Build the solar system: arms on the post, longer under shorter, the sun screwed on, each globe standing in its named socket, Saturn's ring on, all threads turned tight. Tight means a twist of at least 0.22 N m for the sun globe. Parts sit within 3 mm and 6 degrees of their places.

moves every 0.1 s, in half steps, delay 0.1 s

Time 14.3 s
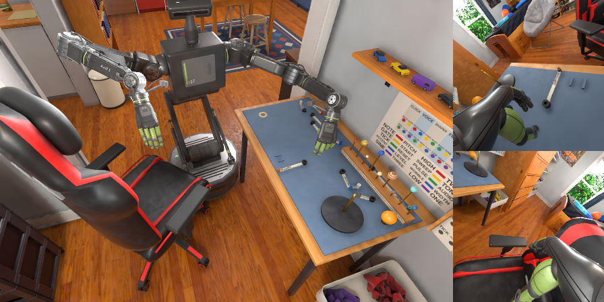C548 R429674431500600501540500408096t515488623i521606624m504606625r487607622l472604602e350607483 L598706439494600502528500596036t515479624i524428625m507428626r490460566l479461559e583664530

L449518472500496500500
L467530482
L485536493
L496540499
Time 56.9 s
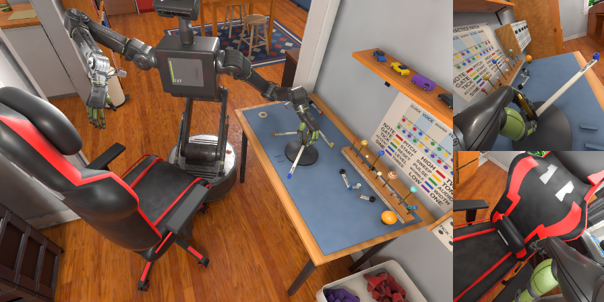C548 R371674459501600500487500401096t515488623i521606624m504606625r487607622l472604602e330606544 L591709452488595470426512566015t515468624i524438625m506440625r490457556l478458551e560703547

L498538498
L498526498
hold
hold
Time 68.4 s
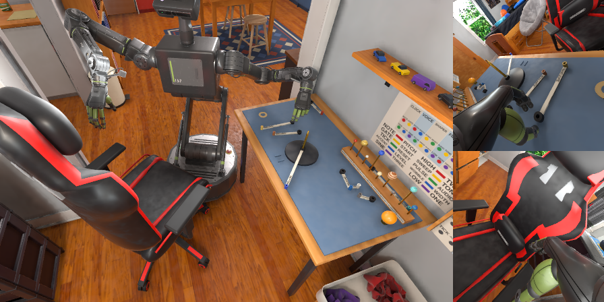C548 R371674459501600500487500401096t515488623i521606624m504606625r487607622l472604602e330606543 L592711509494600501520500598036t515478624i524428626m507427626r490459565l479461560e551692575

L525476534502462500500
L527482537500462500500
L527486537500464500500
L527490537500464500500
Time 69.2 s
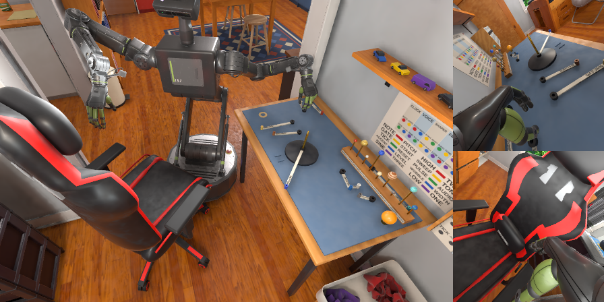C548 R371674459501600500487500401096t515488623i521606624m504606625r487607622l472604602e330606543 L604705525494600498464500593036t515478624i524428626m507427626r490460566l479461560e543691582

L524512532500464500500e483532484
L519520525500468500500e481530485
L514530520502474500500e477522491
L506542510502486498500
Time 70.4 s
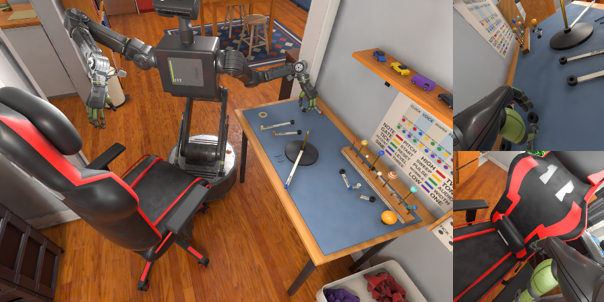C548 R371674459501600500487500401096t515488623i521606624m504606625r487607622l472604602e330606543 L610719533495600496438500578032t515477624i524430625m507429626r490460566l479461560e535701577

Lt500496500i500505500m500506500
Lt500497500i500504500m500505500r500500501
L498498498t500497500i500505500m500506500
Lt500496500i500505500m500506500
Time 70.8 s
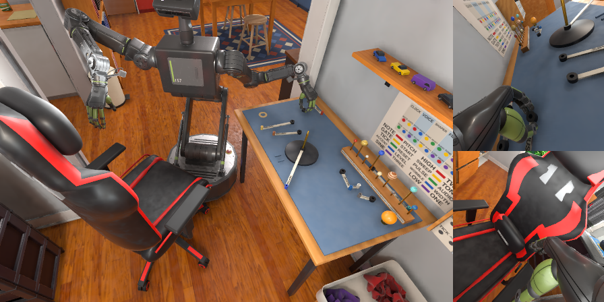C548 R371674459501600500487500401096t515488623i521606624m504606625r487607622l472604602e330606543 L610720533495600496438500578022t515472624i524436625m507436626r490460566l479461560e535701577

Li500505500m500506500
Lt499500500i500501500m500502499
Lt500492498i499503499m499504498r500500499l500500499
Lt501484495i499506497m499507496r500500497l500500497
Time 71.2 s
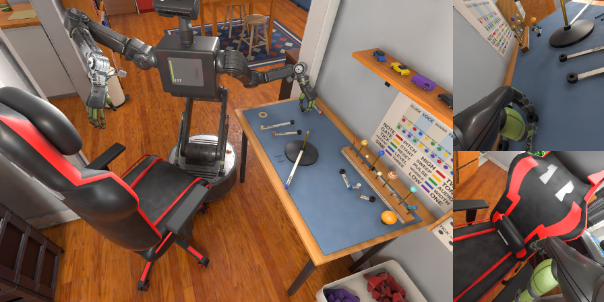C548 R371674459501600500487500401096t515488623i521606624m504606625r487607622l472604602e330606543 L610720533495600496438500578019t515472625i524438626m507438626r490460566l479461560e535701577

L500494500t502479494i499509497m499509496
L500470498t502481494i499508497m500509496r500500497
L498446498i498509497m500510496r500500497l501499497
L491442496r500500497
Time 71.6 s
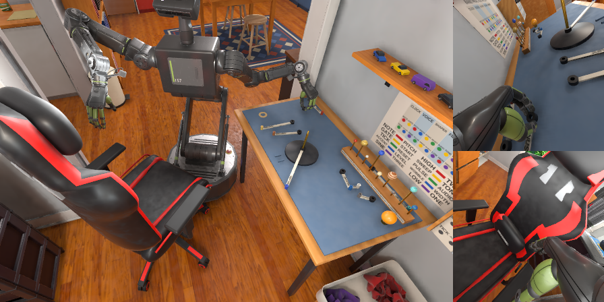C548 R371674459501600500487500401096t515488623i521606624m504606625r487607622l472604602e330606543 L610714533495600496438500578016t515470624i524439625m506439625r490460562l479461556e537699578

L477450493500502500500r500500497
L452464485500504500500r500500497l500500498
L427478477500504500500
L412494472500506500500r500499497l500500498
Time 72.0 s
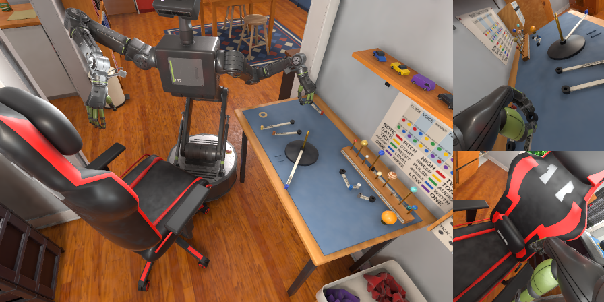C548 R371674459501600500487500401096t515488623i521606624m504606625r487607622l472604602e330606543 L600706530496600496439500579016t515470624i524439625m507439625r491460559l479460553e534698581

L412510472500506502500e445528498
L432524476500506502500
L454536484r499499499l500499499
L479546493
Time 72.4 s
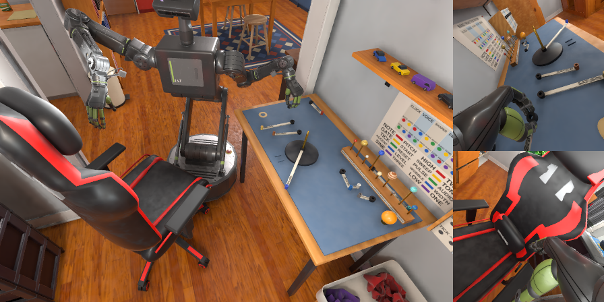C548 R371674459501600500487500401096t515488623i521606624m504606625r487607622l472604602e330606543 L585711526495600496442500582016t515470624i524439625m507439625r490459557l479460552e522704580

L495548497500502502500
L500530498r500498499l500499499
hold
L500500498
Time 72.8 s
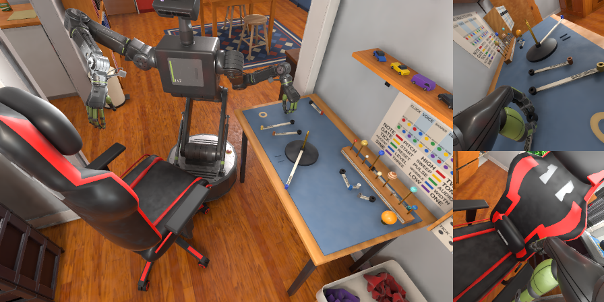C548 R371674459501600500487500401096t515488623i521606624m504606625r487607622l472604602e330606543 L584717526494600496443500582016t515470624i524439625m507439625r490457556l478458551e518706579

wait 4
L502500498
hold
hold
hold
L500500500
L500504500
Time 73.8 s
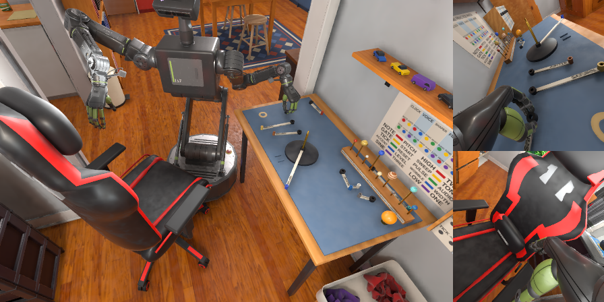C548 R371674459501600500487500401096t515488623i521606624m504606625r487607622l472604602e330606543 L584718526494600496443500582016t515470624i524439625m507439625r490457556l478458551e518706579

L500510498
L500510498
L500510498e492508490
L500510498e493514484
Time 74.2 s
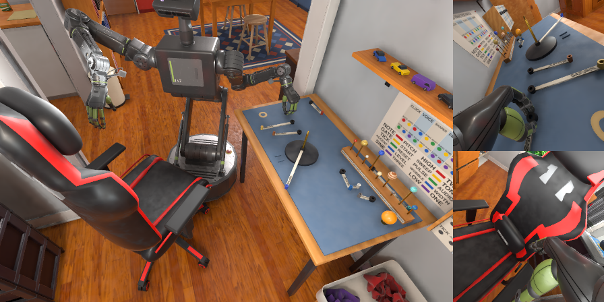C548 R371674459501600500487500401096t515488623i521606624m504606625r487607622l472604602e330606543 L584720526494600496443500582016t515470624i524439625m507439625r490457556l478458551e517707578

L500510498e494516482
L500498498e500498502
hold
hold
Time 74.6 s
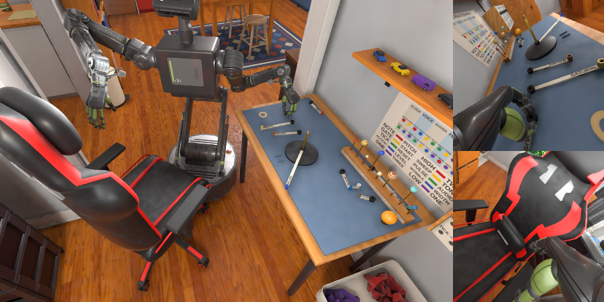C548 R371674459501600500487500401096t515488623i521606624m504606625r487607622l472604602e330606543 L584720525494600496443500582016t515470624i524439625m507439625r490457556l478458551e517707577

hold
L500500500
hold
Lt501485495i499507498m499508497
R500498498 Lt500494499i500503500m500503499
Lt500501500i500499500m500499500
Lt500503500i500497500m500497500
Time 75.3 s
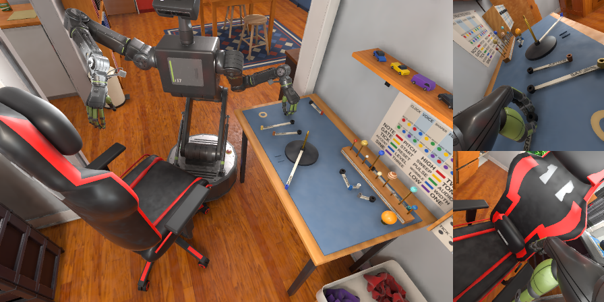C548 R371674459501600500487500401096t515488623i521606624m504606625r487607622l472604602e330606543 L584720526494600496443500582018t515471624i524438626m506438626r490457556l478458551e517707577

Lt500505500i500495500m500495500
Lt500508500i500491500m500490500r500501502l500501501
L500498498t500505500i500493500m500492500r500502506l500502505
Lr500501505l500501504
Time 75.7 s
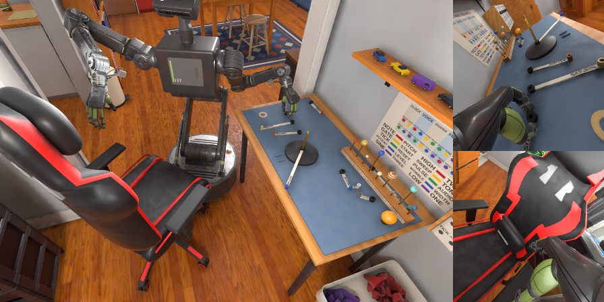C548 R371674459501600500487500401096t515488623i521606624m504606625r487607622l472604602e330606543 L584720526494600496443500582033t515478624i524430625m506429626r490458558l478460552e517707577

Lm500499500r500501503l501501506
Lr500502504
Lm500501500l501501504
Ll500500502
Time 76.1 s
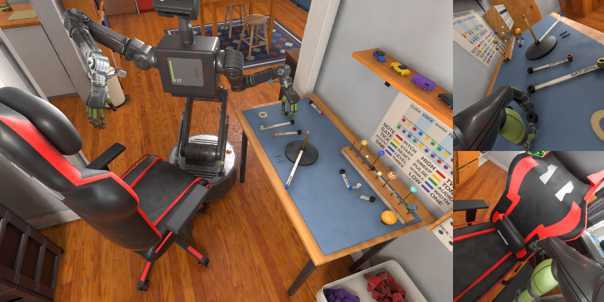C548 R371674459501600500487500401096t515488623i521606624m504606625r487607622l472604602e330606543 L584720526494600496443500582035t515478624i524429625m506428626r490461564l479461558e517707577

Lr500500502
L500498498
L500496498t500505500i500495500m500495500r500499501
L502476498500498500500t500512500i500488500m500488500r500499501
L507452497500494500500
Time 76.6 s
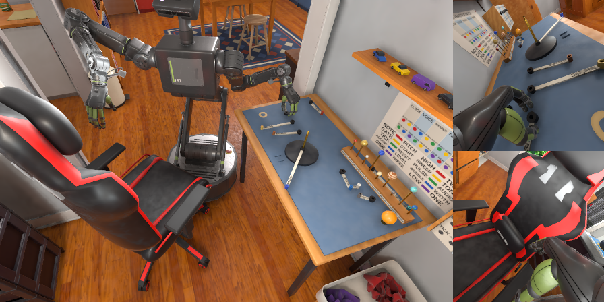C548 R371674459501600500487500401096t515488623i521606624m504606625r487607622l472604602e330606543 L584718526494600496442500582044t515482624i524424625m506424626r490460566l478461559e518707577

L526444492500488502500
L552450487497480503500
L575460478497472503500
L587468470497468505500
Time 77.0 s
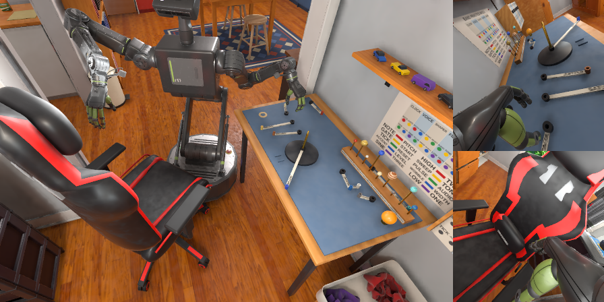C548 R371674459501600500487500401096t515488623i521606624m504606625r487607622l472604602e330606543 L594707523493600494431500573058t515490624i524417625m506417626r490460566l478461559e532702577

L591474461495466505500
L591478453493466503500
L587484444494466501500
L582488438496464501500
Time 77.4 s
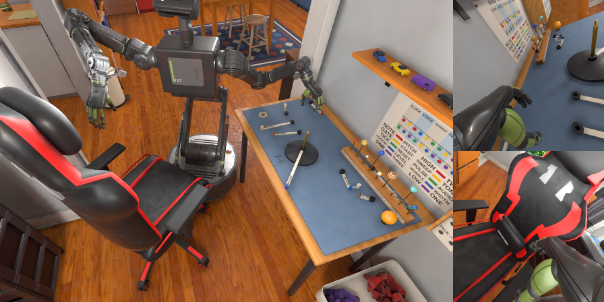C548 R371674459501600500487500401096t515488623i521606624m504606625r487607622l472604602e330606543 L614703513492599487415500553058t515490624i524417625m506417626r490460566l478461559e550699569

L577490433496464501500
L572492428494464501500
L565496420494464501500
L558498415494464501500
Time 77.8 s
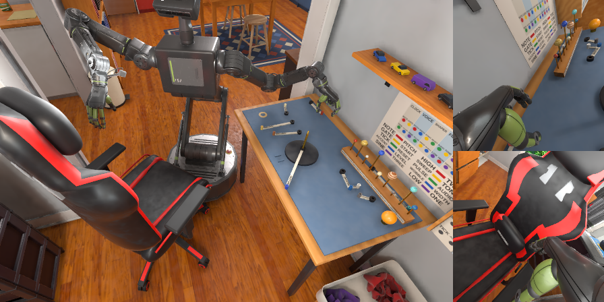C548 R371674459501600500487500401096t515488623i521606624m504606625r487607622l472604602e330606543 L630701497494598481404499528058t515490624i524417625m506417626r490460566l478461559e563695556

L551500411492464498500
L545502410492466498500
L538504406494466499500
L529508400494466499500
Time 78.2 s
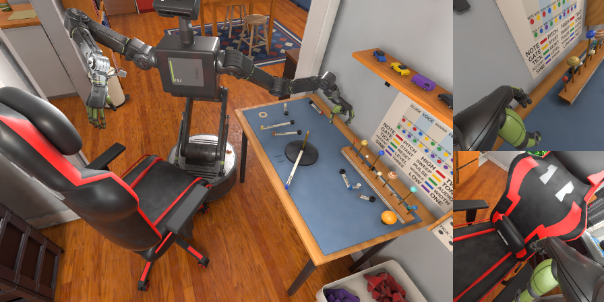C548 R371674459501600500487500401096t515488623i521606624m504606625r487607622l472604602e330606543 L641702477499597476400500502058t515490624i524417625m506417626r490460566l478461559e572691540

L521512398492466498500
L514514401492466498500
L506514419495470497500
L501518441495474497500
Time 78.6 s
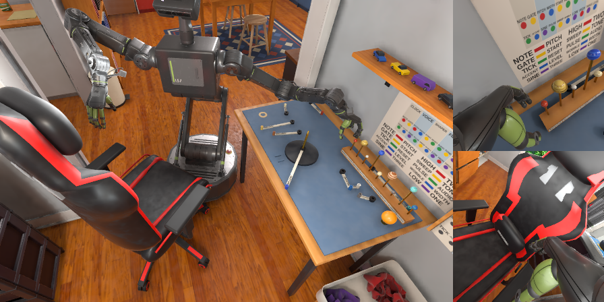C548 R371674458501600500487500401096t515488623i521606624m504606625r487607622l472604602e330606544 L644706456507596472403500477058t515490624i524417625m506417626r490460566l478461559e577685524

L497530469496484499500e502496480
L496536489
L498526500
hold
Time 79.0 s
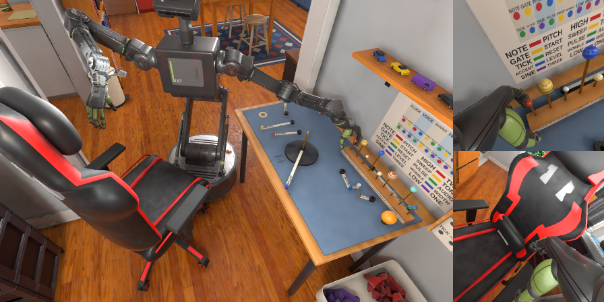C548 R371674459501600500487500401096t515488623i521606624m504606625r487607622l472604602e330607544 L644712452509595471405500470058t515490624i524417625m506417626r490460566l478461559e576686521

hold
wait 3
L496498499
hold
hold
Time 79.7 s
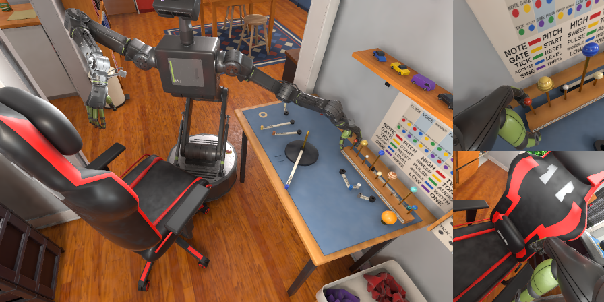C548 R371674458501600500487500401096t515488623i521606624m504606625r487607622l472604602e330606544 L644712452509595471405500470058t515490624i524417625m506417626r490460566l478461559e576686521

L498496500
hold
L498498500t500496500i500504500m500504500
L500512500t500492500m500504499r500500499
L502528502t500496500m500503500r499500500
L502532502t501491499i499504500m500505499r500500499
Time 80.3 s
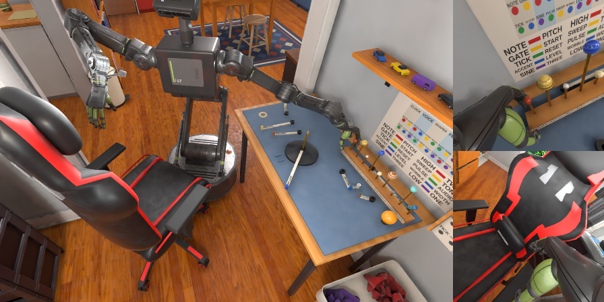C548 R371674458501600500487500401096t515488623i521606624m504606625r487607622l472604602e330606544 L644716452509595471405500470049t515484624i524420625m506420625r490460566l478461559e576687522

L500528500t500501500i499500500m500500501r500500501
L500516498m500499500
Li500499500m500498500
L498498500
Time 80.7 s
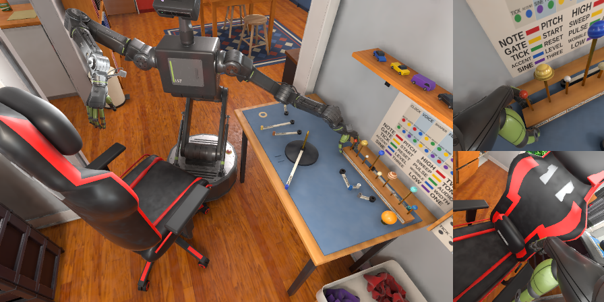C548 R371674458501600500487500401096t515488623i521606624m504606625r487607622l472604602e330606544 L645720452509595471405500470049t515485624i523421625m506421625r490460567l478461559e575689522

Lt500495500i501504500m500505500
Li501505500
Li500505500m500505500
Lt500496500i500505500m500505500
Li500505500m500505500
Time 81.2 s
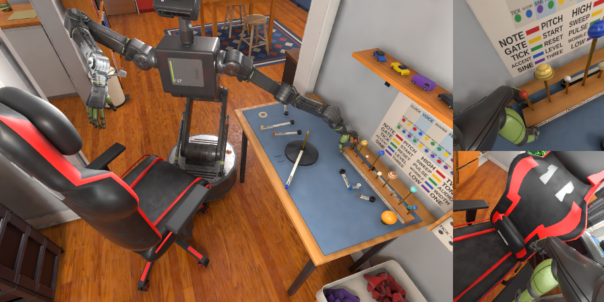C548 R371674458501600500487500401096t515488623i521606624m504606625r487607622l472604602e330606544 L645720452509595471405500470040t515481624i524426625m506426625r490460567l478461559e575689522

Lt500501500i500505500m500505500
Lt500492499i499504499m500504499r500500499
Lt501481496i499508498m500508497r500500497l501500498
L496498501t502470491i498513496m499512495
L487498520r500500497l501500497
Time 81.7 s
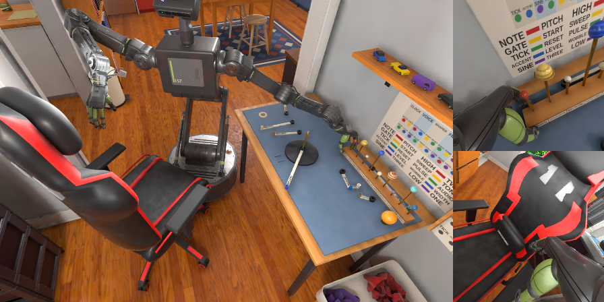C548 R371674458501600500487500401096t515488623i521606624m504606625r487607622l472604602e330606544 L645720452509595471405500470035t515479624i524428625m507429625r490460565l479460558e575689522

L478498544t502472491i498515496m499514495r500500497
L473498564r500500497l500500498
L472498570r500500497l500500498e478524563
L471498567r500500497l500500498e476520562
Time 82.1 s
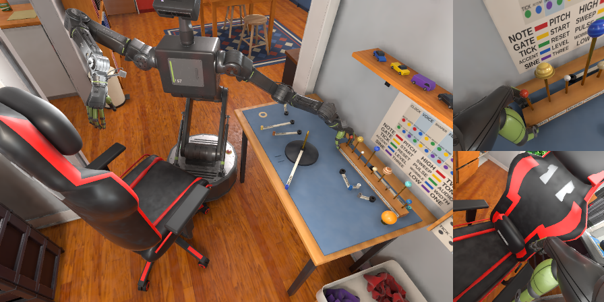C548 R371674458501600500487500401096t515488623i521606624m504606625r487607622l472604602e330606544 L640720463509595471405500470034t515478624i523428625m506429625r490460561l479460555e571694533

L471498567e472520559
L471498567r500499497l500499498
L471498567
L471498567
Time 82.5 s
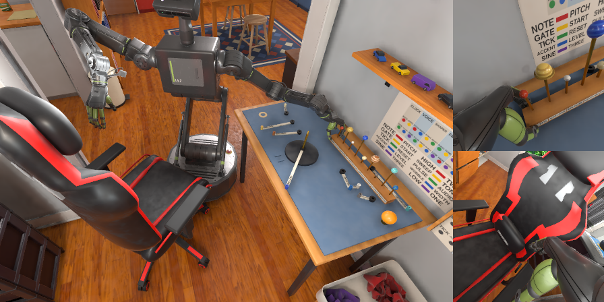C548 R371674458501600500487500401096t515488623i521606624m504606625r487607622l472604602e330606544 L634720478509595471405500470034t515478624i523428625m506429625r490460558l479460553e564699546

L471498567r500499499l500499498
L471498565e463508555
L471498565e461504557
L471498567r499499499e458506552
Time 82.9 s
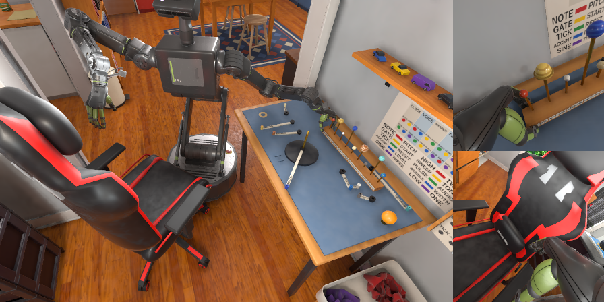C548 R371674459501600500487500401096t515488623i521606624m504606625r487607622l472604602e330606543 L628720493510595471405500470034t515478624i523428625m506429625r490459557l478459551e555701558

L471498567e456506551
L471498565e454502549
L471498565e450500548
L473498566e449498546
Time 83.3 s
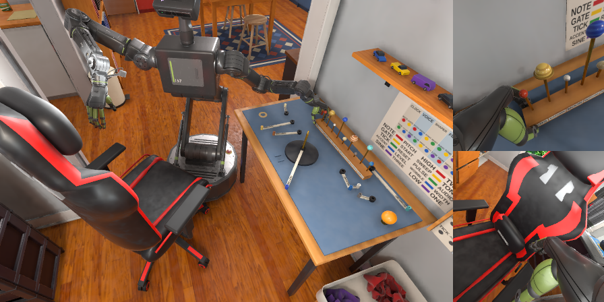C548 R371674459501600500487500401096t515488623i521606624m504606625r487607622l472604602e330606543 L622719508509595471405500470034t515478624i523428625m506429625r490458556l478459551e545702569

L472498568e447496545
L471500567e445492543
L471500565e444490541
L471500567e442488538
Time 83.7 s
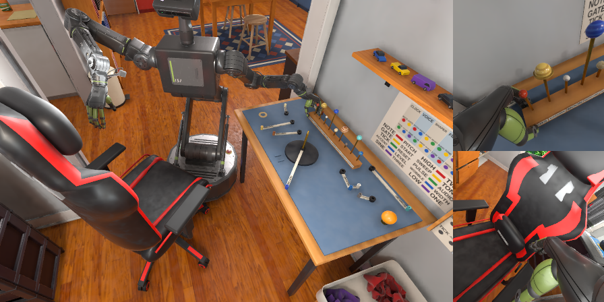C548 R371674459501600500487500401096t515488623i521606624m504606625r487607622l472604602e330606543 L616719523510595471405500470034t516478624i523428625m506429625r490458556l478459551e533701579

L473500564t500473492r500499499e443488534
L477500554e451488528
L482500543
L488500526
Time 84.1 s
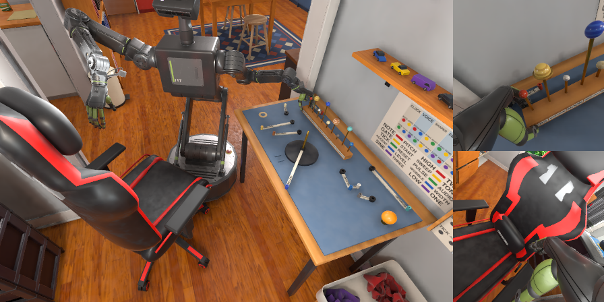C548 R371674459501600500487500401096t515488623i521606624m504606625r487607622l472604602e330606543 L611719536510595471405500470034t515478624i523428625m506429625r490457556l478459551e523698585

hold
L500500500
hold
Lt500478494i499512498m500512497
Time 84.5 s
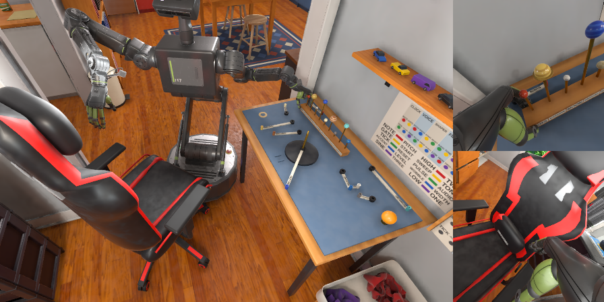C548 R371674459501600500487500401096t515488623i521606624m504606625r487607622l472604602e330606543 L610719538509595471405500470034t515478624i523428625m506429625r490457556l478459551e522698585

Lt500491498i500505499m500504499
Lt500501500i500499500m500499500
Lt500503500i500497500m500497500
Lt500504500i500495500m500495500
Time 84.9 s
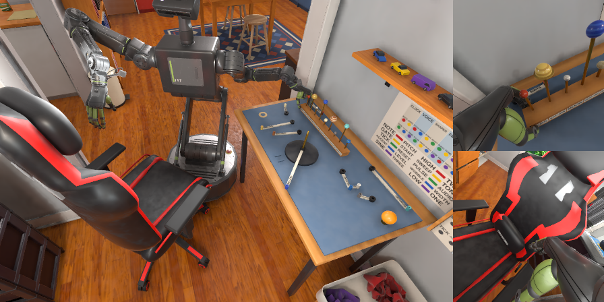C548 R371674459501600500487500401096t515488623i521606624m504606625r487607622l472604602e330606543 L610719538509595471405500470038t516480624i524427625m506427625r490457556l478459551e522698585

Lt499510500i500490500m500490500r500501502l500501501
Li500493500m500493500r500502506l500502505
Lt499505500i500496500r500501505l500501504
Lr500501503l500500505
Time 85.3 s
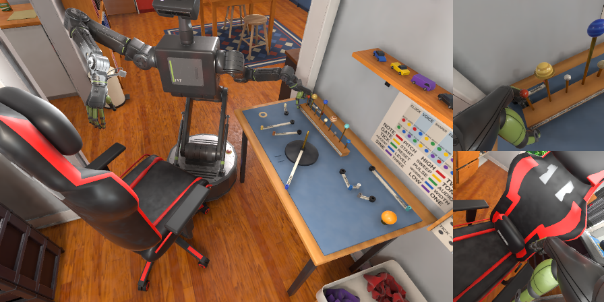C548 R371674459501600500487500401096t515488623i521606624m504606625r487607622l472604602e330606543 L610719539509595471405500470055t515488624i523418625m506419625r490459559l478460553e522698585

Lt500499500r500502504l501501504
L500496498t500493500i500505500m500505500r500501505l501501504
L500474498t500494500l501501503e508510492
L500448500498500498500i500505500m500505500e515510487
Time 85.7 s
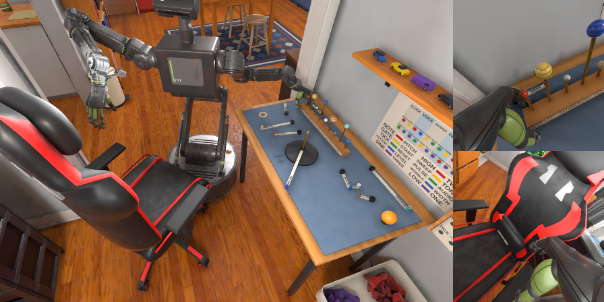C548 R371674459501600500487500401096t515488623i521606624m504606625r487607622l472604602e330606543 L610719539509595471405500470050t515485624i523421625m506421625r490460565l479461559e523699585

L502438511491500494500t500496500i500505500m500505500e504516484
L504440526482502490500t500496500i500505500m500504500e489516487
L508436528475506484500e480508498
L510430521473508482500t500494499i500503499m500503499l500500499e489510493
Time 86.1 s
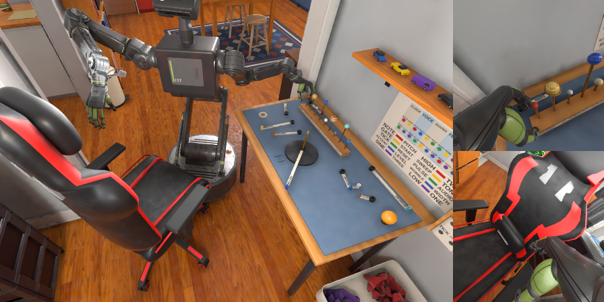C548 R371674459501600500487500401096t515488623i521606624m504606625r487607622l472604602e330606543 L611705542514591461404503471039t515480624i523427625m506427625r490460566l479461560e521701583

L511426505474510480500t500499500i500501500m500501500l501500500e507520479
L516428483474514478500t500494499i500503500m500504499r500500499l500500499e519518478
L518434457478516479500t500502500i500499500m500499500r500500501l500500501e529510482
L519440435484518480500i500499500e537506482
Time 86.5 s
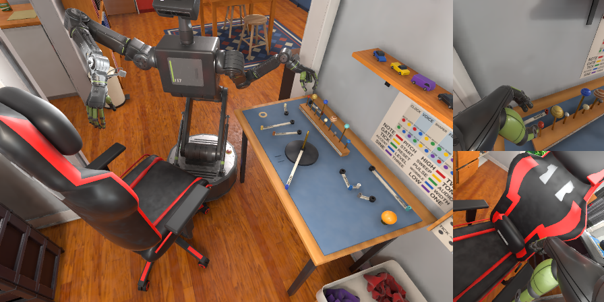C548 R371674459501600500487500401096t515488623i521606624m504606625r487607622l472604602e330606543 L615689540523578442403513478032t515476624i523430625m506430625r490460565l479461559e525704578

L517452418492518482500t500503501r500500501e542506477
L513462405498516483500
L511474398502516484500
L510482394503514486500
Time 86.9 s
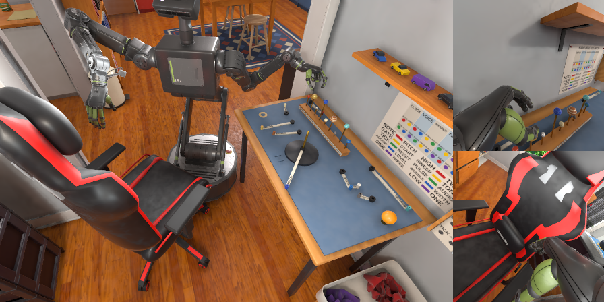C548 R371674459501600500487500401096t515488623i521606624m504606625r487607622l472604602e330606543 L618679521525572435404525491036t515479625i523428625m506428625r490460566l478461560e535705573

L507490395507512487500
L505496395511510488500
L503504394512508490500
L502508392512506490500
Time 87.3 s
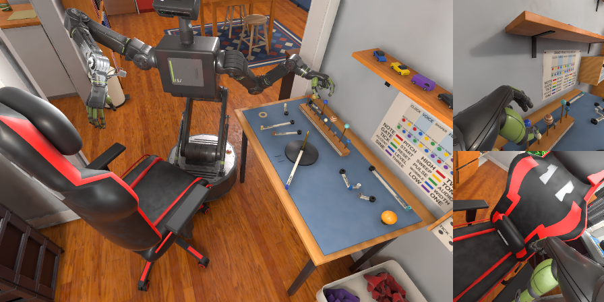C548 R371674459501600500487500401096t515488623i521606624m504606625r487607622l472604602e330606543 L619678498526574437406534501036t515479625i523428625m506428625r490460566l478461560e546705564

L499512393512504490500
L499516395514502491500
L499520395514502493500
L501524398513500495500
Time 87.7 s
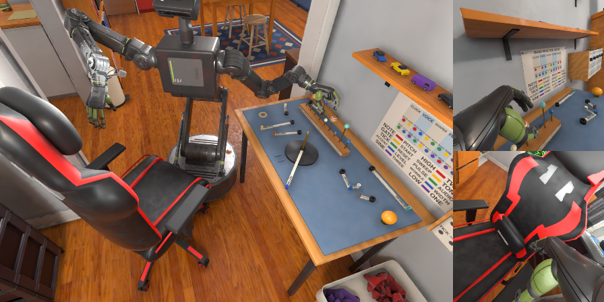C548 R371674459501600500487500401096t515488623i521606624m504606625r487607622l472604602e330606543 L619681475529578444409540508036t515479625i523428625m506428625r490460566l478461560e556705552

L501530398515496495500e544484440
L502532398515496497500e545478436
L506538399516494504500e543476430
L512542402515494507500e540470423
